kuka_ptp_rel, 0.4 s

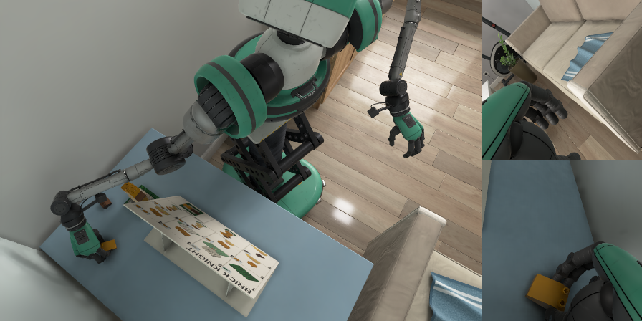R joints -18 27 106 57 54 -89 -89, -53 -709 737, 0 0 -100, 96 -27 0, 28, tips 15 24 124, 24 67 126, 7 67 126, -10 40 66, -22 39 60. L joints 47 93 -89 139 -6 -42 91, 352 268 814, 16 -3 -99, -98 9 -17, 46, tips 15 -17 124, 21 -77 125, 4 -78 125, -12 -78 122, -27 -80 109. Torso joints 265. Base. Camera 439 -468 1782, -38 27 -89, 64 77 -4

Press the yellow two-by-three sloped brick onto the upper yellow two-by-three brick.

R: GRIP(11.1)
R: SET_thumb({thumb_x 3.0, thumb_y 21.5, thumb_z -8.9})
R: SET_index({index_x -1.8, index_y -8.0, index_z -4.2})
R: SET_middle({middle_x -0.9, middle_y -7.5, middle_z -5.1})
R: SET_ring({ring_x 0.2, ring_y 0.1, ring_z -2.3})
R: SET_little({little_x 0.8, little_y 1.1, little_z -2.0})
L: GRIP(45.8)
